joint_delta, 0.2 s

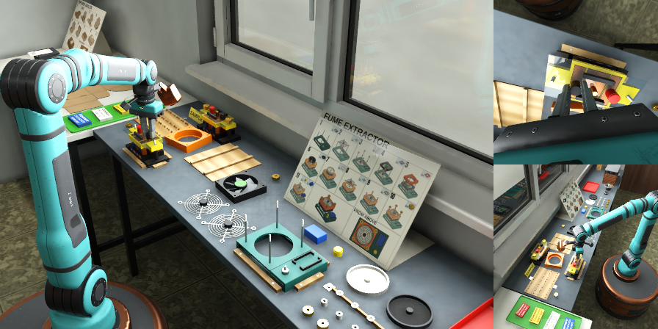R joints -56 -2 113 0 70 11, 367 458 100, -1 0 -100, -71 71 0, 20. Base. Camera 179 -1197 894, 27 83 -49, 95 -32 -2

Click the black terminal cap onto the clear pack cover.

R501499504494494501480 B500500500
